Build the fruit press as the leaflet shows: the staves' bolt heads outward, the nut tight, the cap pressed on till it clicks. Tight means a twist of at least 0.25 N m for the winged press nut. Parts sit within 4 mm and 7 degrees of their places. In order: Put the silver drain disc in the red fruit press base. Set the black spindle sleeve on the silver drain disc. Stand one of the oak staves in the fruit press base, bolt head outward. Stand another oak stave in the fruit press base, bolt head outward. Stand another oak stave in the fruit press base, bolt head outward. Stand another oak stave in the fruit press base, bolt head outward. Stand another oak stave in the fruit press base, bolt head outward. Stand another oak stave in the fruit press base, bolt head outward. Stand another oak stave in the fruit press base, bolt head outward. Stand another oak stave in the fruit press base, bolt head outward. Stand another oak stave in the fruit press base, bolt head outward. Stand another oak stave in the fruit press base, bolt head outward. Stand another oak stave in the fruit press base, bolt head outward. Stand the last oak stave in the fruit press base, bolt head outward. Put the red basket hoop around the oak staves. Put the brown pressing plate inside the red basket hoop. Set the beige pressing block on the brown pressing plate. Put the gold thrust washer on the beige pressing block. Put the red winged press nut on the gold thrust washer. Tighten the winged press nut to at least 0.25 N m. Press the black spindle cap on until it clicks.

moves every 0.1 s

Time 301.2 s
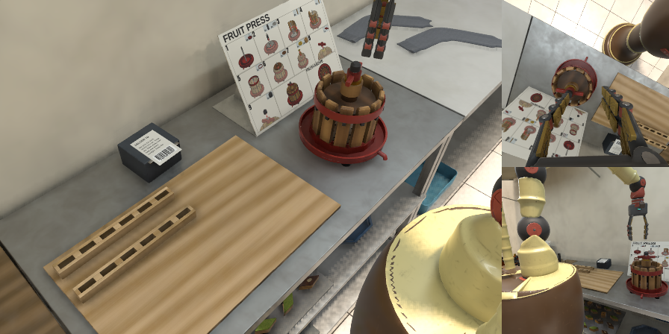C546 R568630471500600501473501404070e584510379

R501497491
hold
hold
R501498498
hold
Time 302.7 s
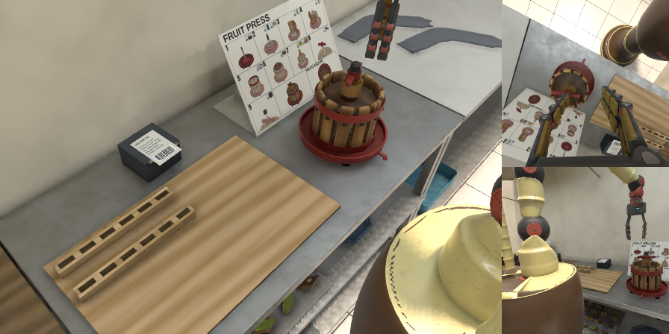C546 R569629468500600500473500404070e584510377

done
